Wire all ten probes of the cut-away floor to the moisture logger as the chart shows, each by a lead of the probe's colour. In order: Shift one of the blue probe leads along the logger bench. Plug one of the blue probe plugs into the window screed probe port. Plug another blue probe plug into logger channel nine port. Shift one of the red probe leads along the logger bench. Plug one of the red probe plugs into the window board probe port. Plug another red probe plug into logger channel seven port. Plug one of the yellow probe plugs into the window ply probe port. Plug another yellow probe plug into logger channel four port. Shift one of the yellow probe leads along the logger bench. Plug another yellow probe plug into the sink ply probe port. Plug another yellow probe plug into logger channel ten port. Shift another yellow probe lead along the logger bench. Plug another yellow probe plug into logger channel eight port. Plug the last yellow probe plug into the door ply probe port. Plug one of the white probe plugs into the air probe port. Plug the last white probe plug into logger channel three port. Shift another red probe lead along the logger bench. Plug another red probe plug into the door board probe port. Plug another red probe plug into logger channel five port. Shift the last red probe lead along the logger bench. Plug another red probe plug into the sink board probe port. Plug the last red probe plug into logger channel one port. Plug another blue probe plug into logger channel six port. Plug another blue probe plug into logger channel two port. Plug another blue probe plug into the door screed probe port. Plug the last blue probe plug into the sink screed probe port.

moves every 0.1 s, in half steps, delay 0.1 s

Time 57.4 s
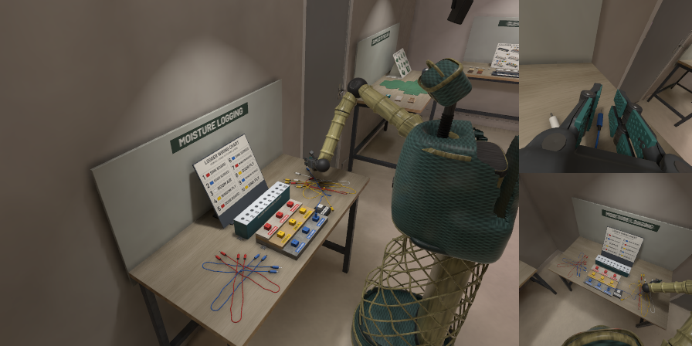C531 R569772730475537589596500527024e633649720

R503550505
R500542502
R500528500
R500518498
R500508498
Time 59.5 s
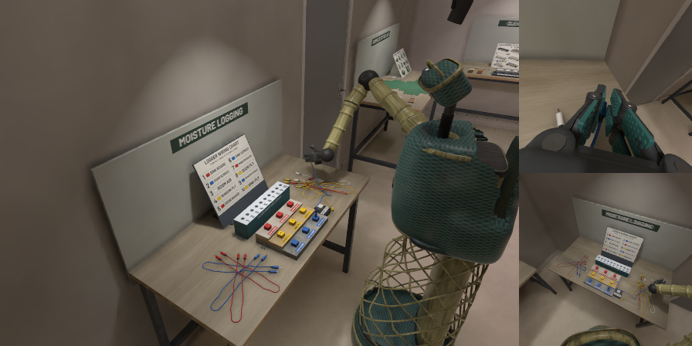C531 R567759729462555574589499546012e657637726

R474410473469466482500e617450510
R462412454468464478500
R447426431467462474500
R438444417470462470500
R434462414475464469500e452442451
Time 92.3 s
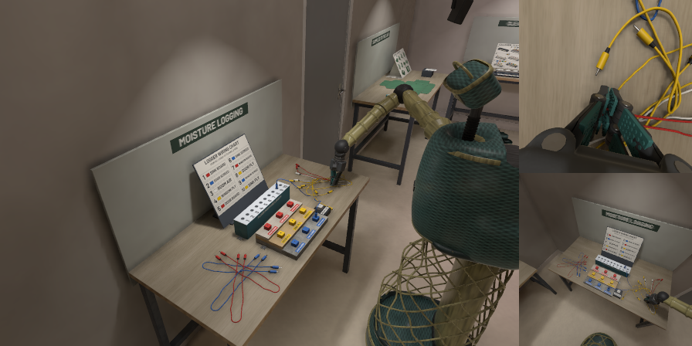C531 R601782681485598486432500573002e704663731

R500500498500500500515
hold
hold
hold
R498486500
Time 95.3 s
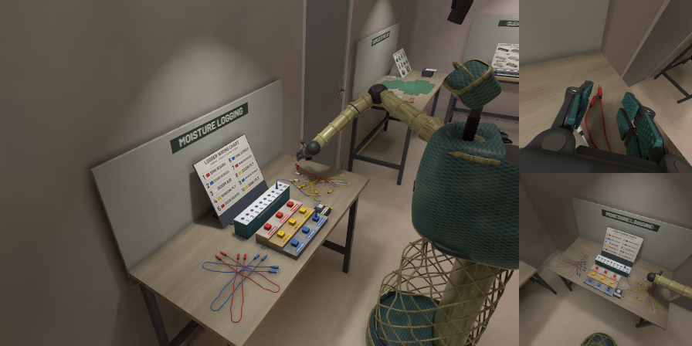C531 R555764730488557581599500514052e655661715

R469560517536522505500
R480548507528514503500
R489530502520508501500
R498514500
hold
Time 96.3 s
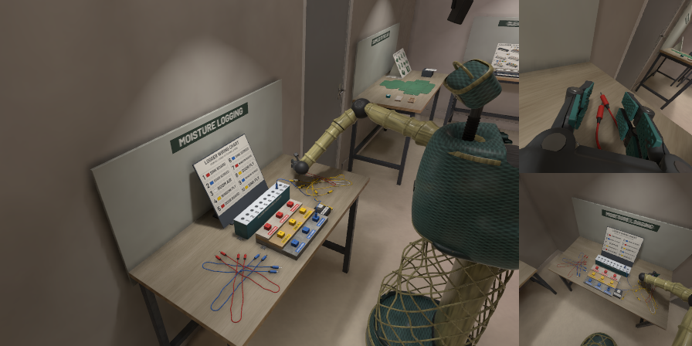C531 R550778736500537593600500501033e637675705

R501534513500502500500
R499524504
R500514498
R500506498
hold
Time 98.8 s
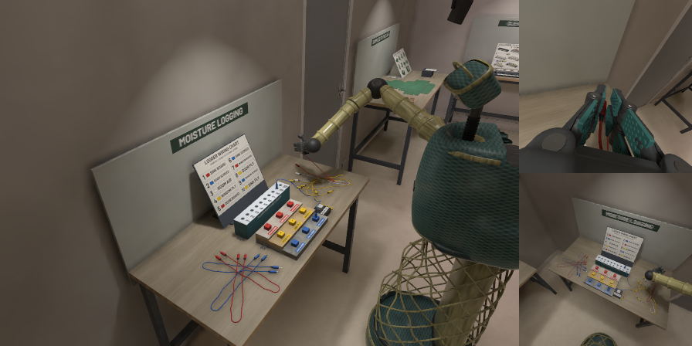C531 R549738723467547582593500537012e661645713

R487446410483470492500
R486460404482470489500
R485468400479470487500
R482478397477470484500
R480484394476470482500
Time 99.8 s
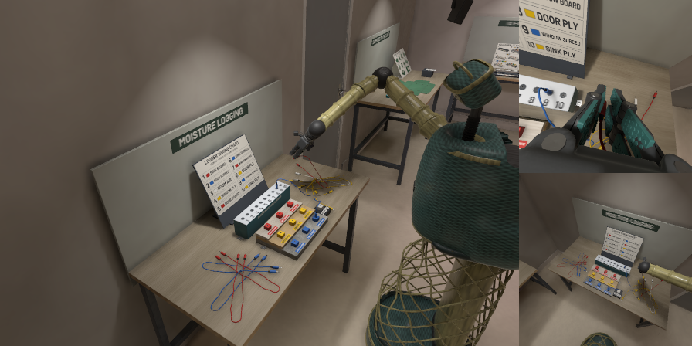C531 R539726668458585531559499581012e659631706

R476512393476472463500
R476518395478472462500
R476524397479472460500e419540460
R477532398481472458500e408552453
R479540400484474455500
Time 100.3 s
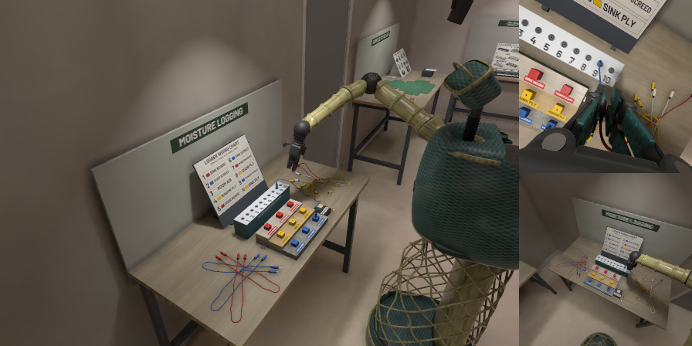C531 R532731640488599505535499594012e638638696

R479548407485474453500
R482558413487476454500
R484564428492478457500
R490566448495480462500
R494556466495486470500
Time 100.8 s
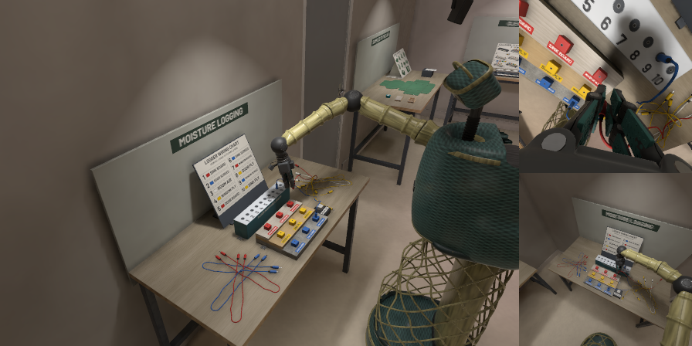C531 R527747619529595496514500599012e612656676

R498540481497490479500
R499520494
R500506498500498498500
hold
hold
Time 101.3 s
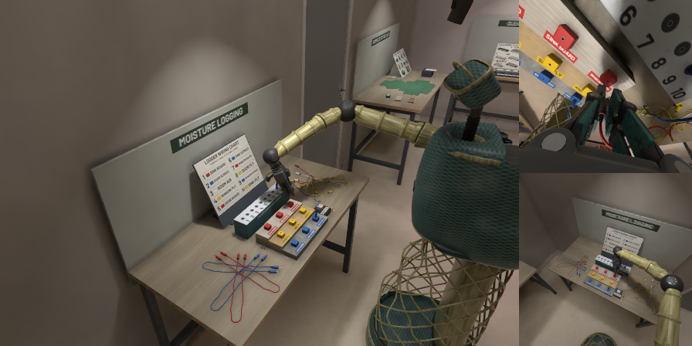C531 R527752617539592496509500600012e607663670

hold
hold
hold
hold
hold
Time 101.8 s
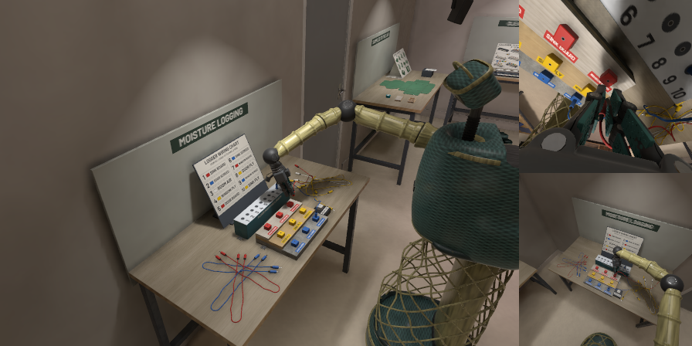C531 R527752617539592496509500600012e607663670

R492508500
R484516500
R478522499502500500500
R480522499
R488522499
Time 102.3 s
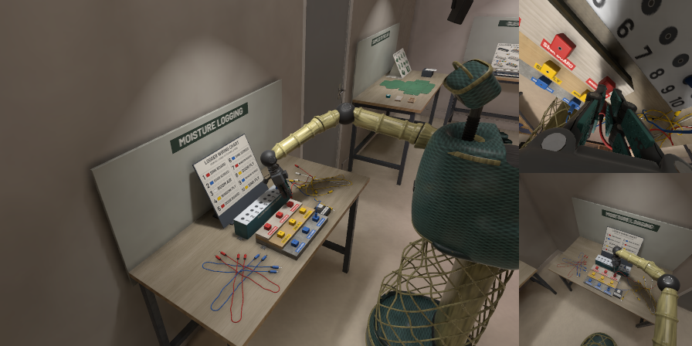C531 R522756617539592497509500600012e605666667

R496520499
R500514500
R500508500
R500506498
R500506498
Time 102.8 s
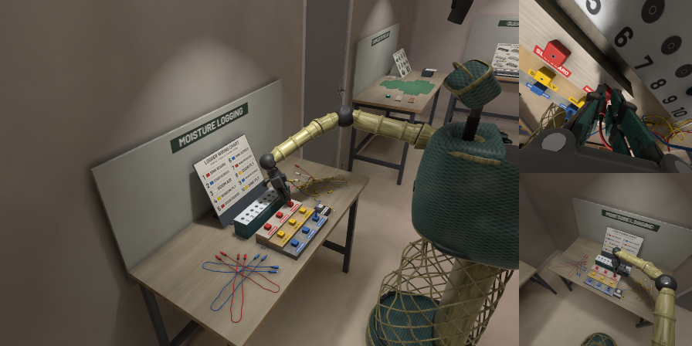C531 R522760617539592497509500600012e604668666

hold
R500504500
hold
hold
hold
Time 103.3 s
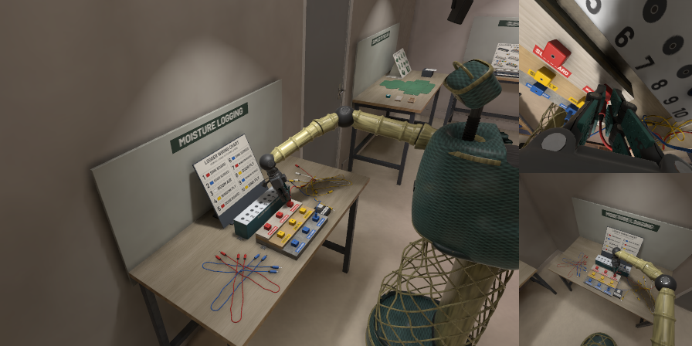C531 R522760617539592497509500600012e604669666

hold
hold
R500508500
R500514500
R500518500
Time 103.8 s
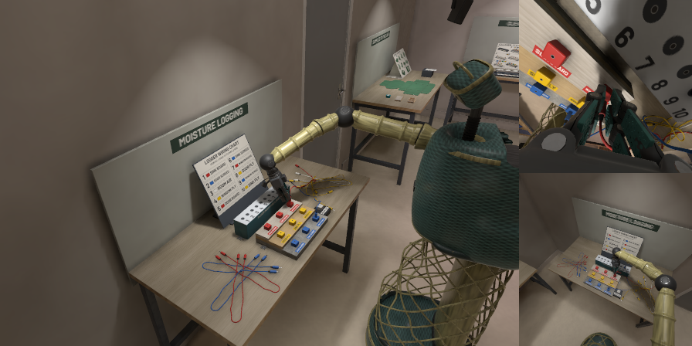C531 R522761617539592497509500600012e604669666

R500516500
R500514500
R500518500
R500522500
R500524500
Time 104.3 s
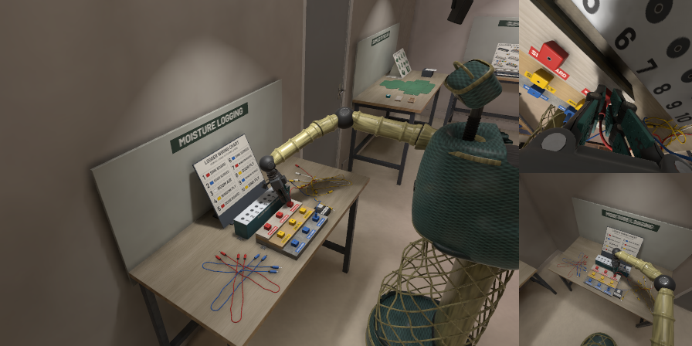C531 R522763617539592497509499600012e603671665

R500518500
hold
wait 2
R500508500
R500500500
R500498500
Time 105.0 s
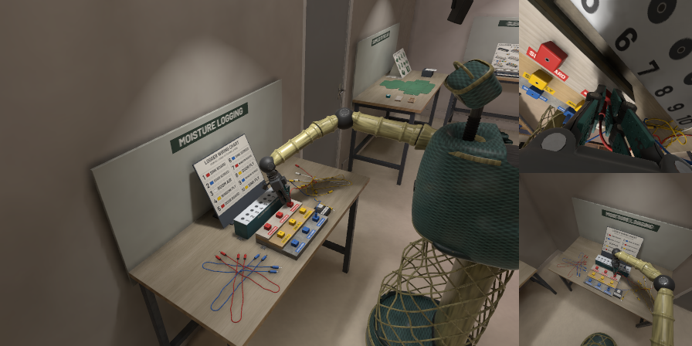C531 R522764617539592497509499600012e603671665

R500498500500500502515
hold
hold
hold
R500496500
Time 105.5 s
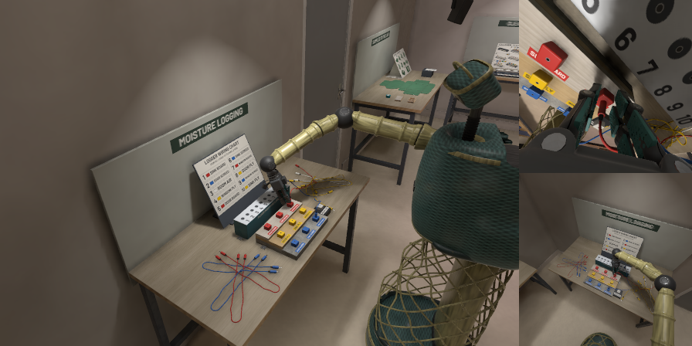C531 R522763617538592497509500600027e603670666

R496478501
R490454506500502498500
R489426518499508494500
R492410533499516487500
R499408553497522485500
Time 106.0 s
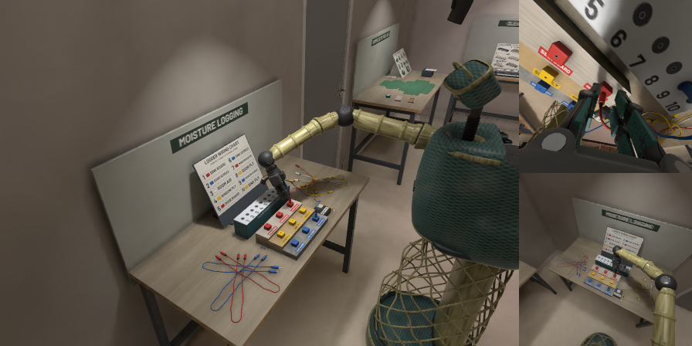C531 R520751620541591495513500599027e604664666

R509422566496524485525
R515440584497524487500
R520458595498522489500
R523474602499522494500
R523480602500522498500
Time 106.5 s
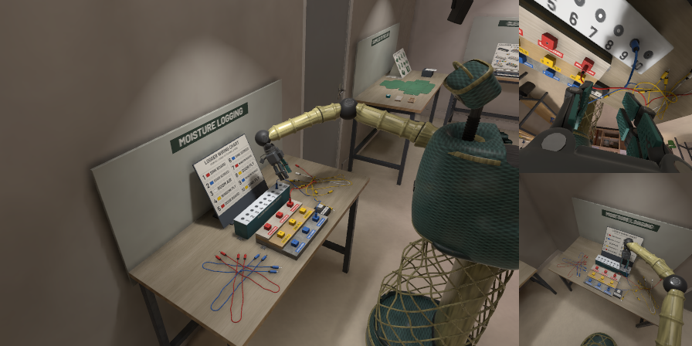C531 R524734641548586482535500594052e613660678

R524484603501520502500
R524488605503520505500
R524490605504518509500
R522492604505518512500
R524492605509518514500
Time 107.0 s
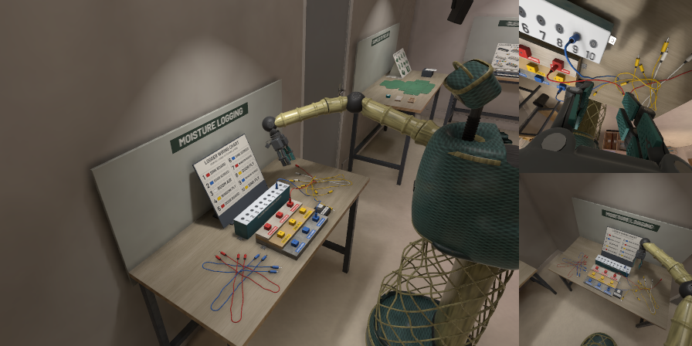C531 R531730670540588476552500585052e628657694

R526492603512518517500
R526496603516516520500
R526500605519516523500
R526508603522516526500
R527516601526514529500
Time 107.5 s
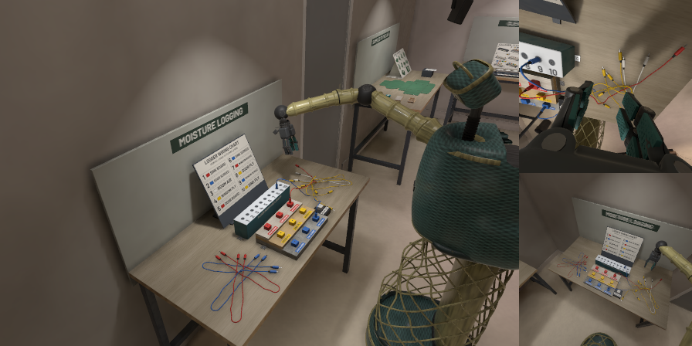C531 R538730699519597484565500576052e648652708

R530526598529514534500
R528536595534514537500
R528546587539512536500e587500542
R527554576541512537500
R524560563542510539500
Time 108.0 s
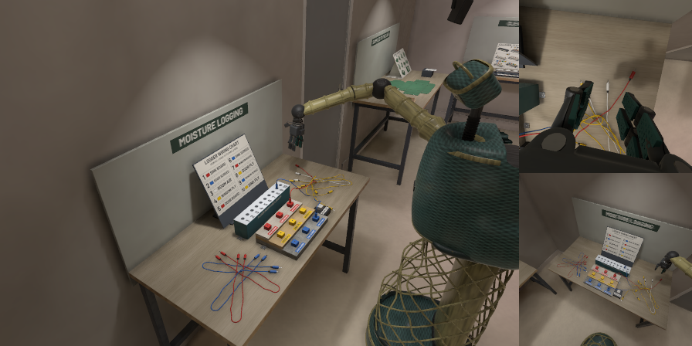C531 R546740725488598514574500567052e672650720

R521562550542508537500
R518560537541508535500e518486502
R514560528540506532500e494476490
R514558520538504530500e477484486
R515556516536504529500e478516497
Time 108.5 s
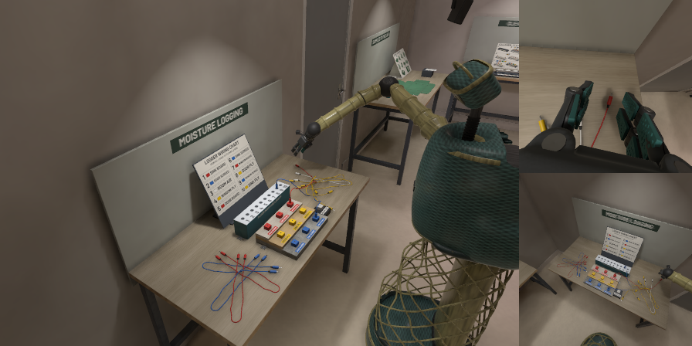C531 R552757737461577550579500561052e675648720

R513558513537504527500e483554510
R513560513537504527500e482576514
R510556511535504527500
R507544504529502524500
R504528501522502518500
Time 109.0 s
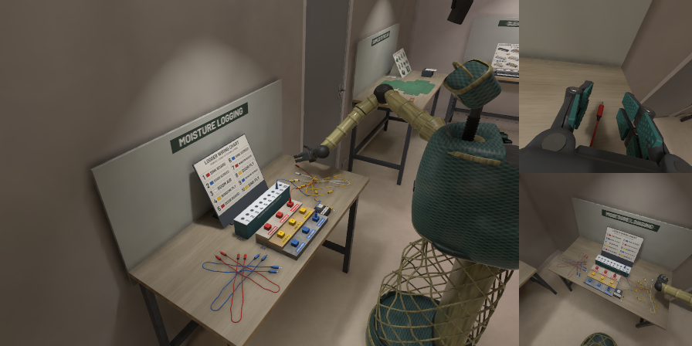C531 R556772741448546572581500559052e671664723

R502514499
hold
R500500498502500500500
hold
hold
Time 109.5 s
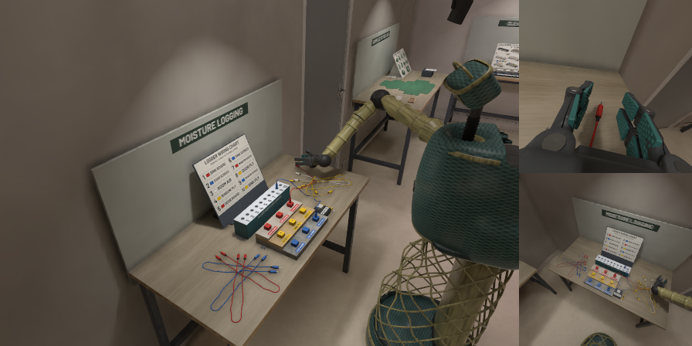C531 R556775741446538575581501558052e669667723

R492514508500502500472
R484528517500504500500
R484534515
R490532508500502498500
R498524501
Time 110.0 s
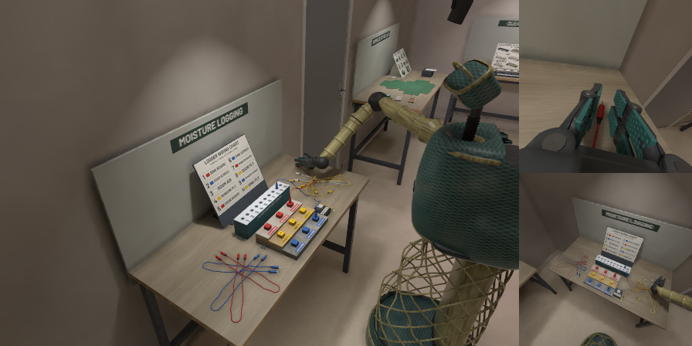C531 R553781744448538576582500557024e664672721

R500514500
R500506498
hold
hold
R500502498500500500490
R500502498500500500490
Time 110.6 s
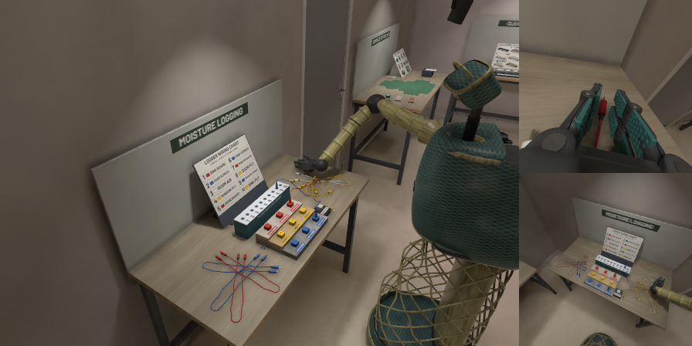C531 R553784745448538577583500556024e663674721

R500502498500500500490
R498502500500500500486
hold
hold
hold
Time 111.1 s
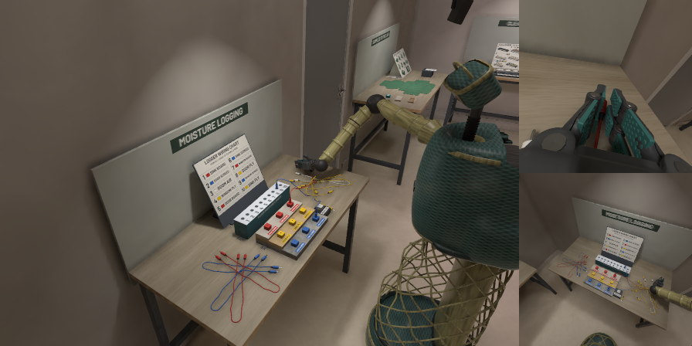C531 R553784744448537577583500556012e663674721

hold
R500478498
R499454496498496500500
R497434495498482500500
R498424493499466498500e573446522
R496424491497454497500e589446524
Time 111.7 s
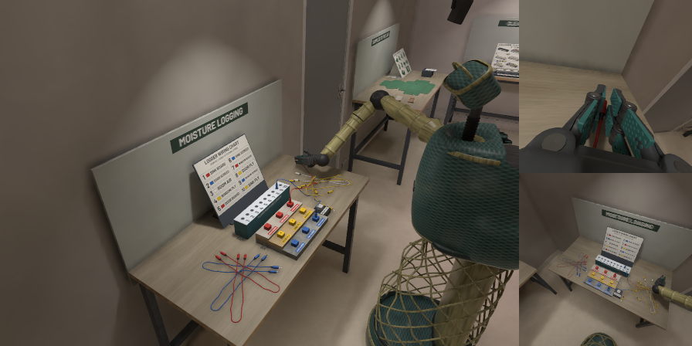C531 R553771744439539569575500566012e673665724

R494428490495448495500e596450521
R494430490496444493500
R493426488496444493500
R492426484494444490500
R490426483497444489500
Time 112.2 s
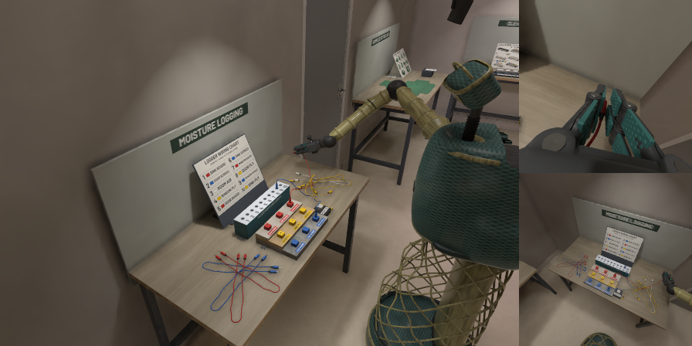C531 R551752740417546530534500594012e696654727

R487426478497444489500
R482428471497446487500
R479432460499446485500
R473438450502446484500
R470446439504446484500e461474484
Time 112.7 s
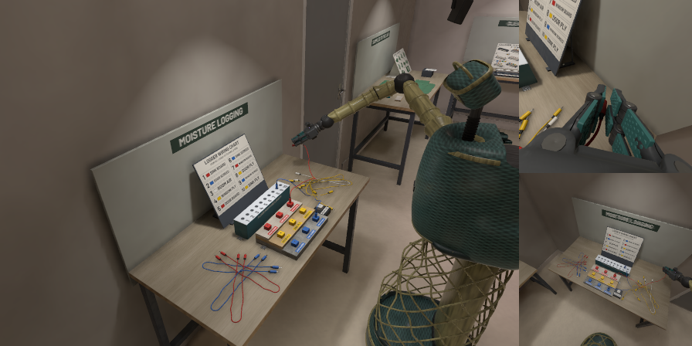C531 R546733732419557487484500599012e698644725

R465454432506446483500e443480482
R461464425509448482500e426478474
R458470418509448482500
R458476412513450481500
R459480408517450481500
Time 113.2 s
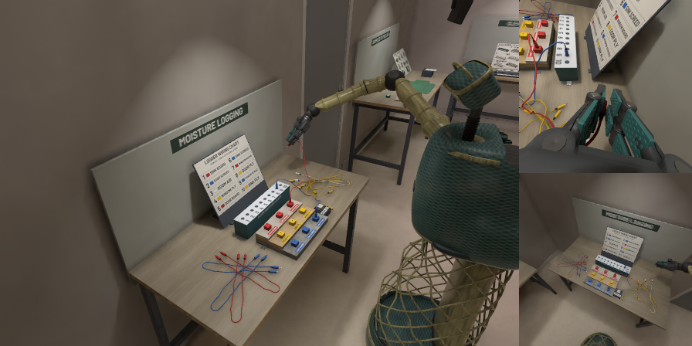C531 R535724712444571458440500580012e678637717

R458484403519452482500
R456490403521454482500e394474435
R458496401523456483500e398478430
R460500402525458483500e400476422
R460500402528460486500e405474415
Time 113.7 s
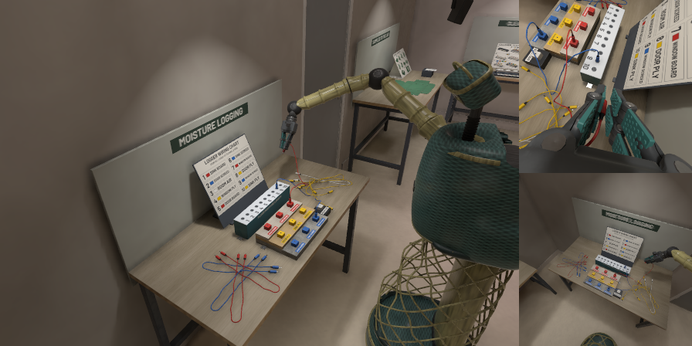C531 R523722686477587456412500547012e649630699

R462504400531462489500e411472408
R464508401533466490500e417474402
R464510403533468492500
R463516405534470494500
R465520405538470497500
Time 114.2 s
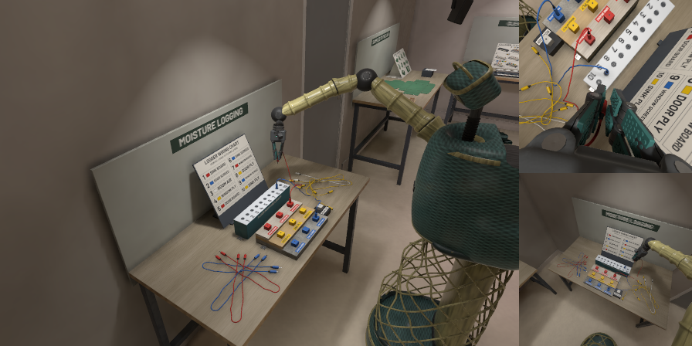C531 R512725660497598480401500515012e626624673

R467526406540472497500e436482382
R467532406539476499500e440490381
R470544412541478502500e444494373
R472554419540480504500e450500368
R479560435540484506500e456510376
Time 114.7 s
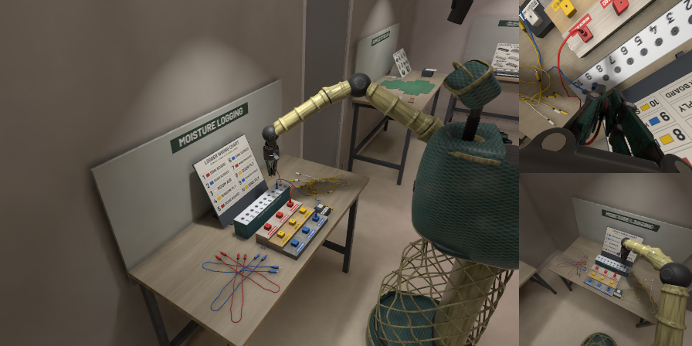C531 R503735635499599517400501492012e609622639

R485562451535486507500
R491554469527490507500
R496542485519494505500
R499522496510496502500
hold
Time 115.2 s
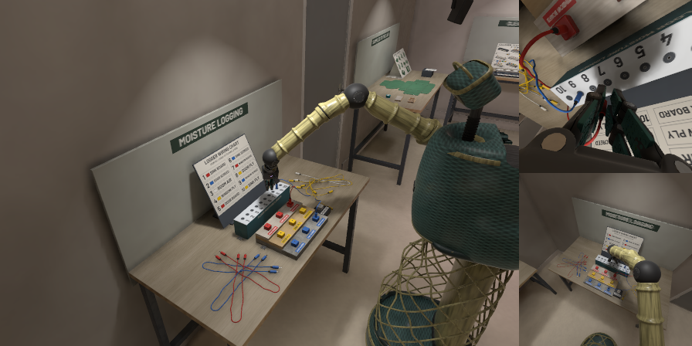C531 R500748628494592539401500483012e602626619

R502500500
hold
hold
hold
R501506494
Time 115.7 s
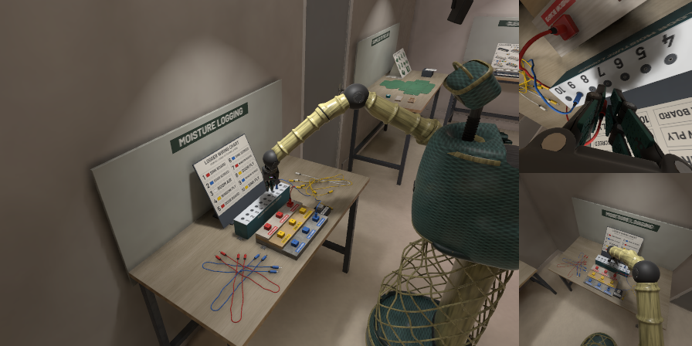C531 R501748627494592538401500483012e602626619

R503514488
R503520486
R503522486
R502520492
R500516498
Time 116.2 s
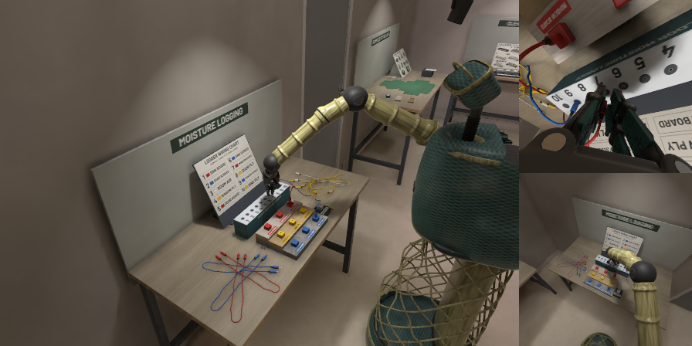C531 R501753625494592538401500483012e601628616

R500512500
R500508500
R500508500
R500506500
R500504498
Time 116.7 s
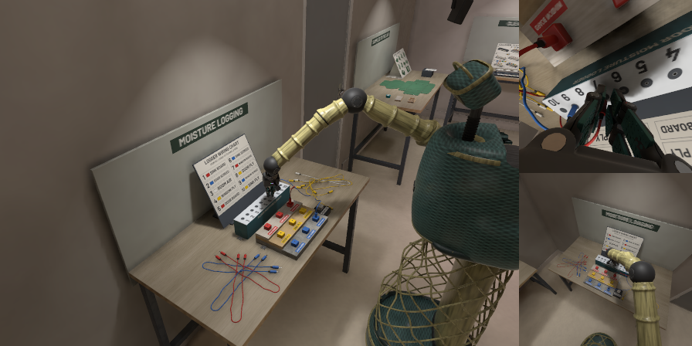C531 R501756625494592538401500483012e600630616

hold
hold
R500506500500500500500
R500510500
R500514500e496510507
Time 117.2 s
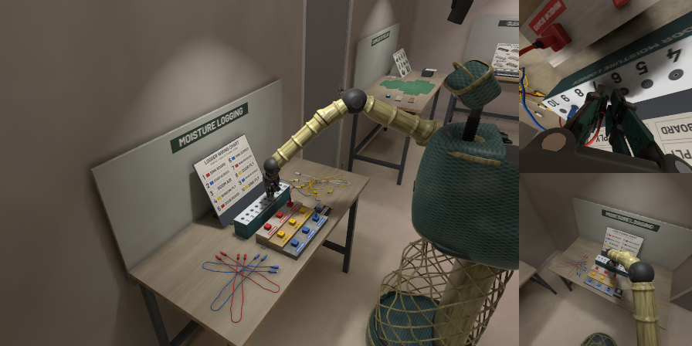C531 R501756625493592539401500483012e600630615

R500516500
R500516500
R500518500
R500522500
R500524500
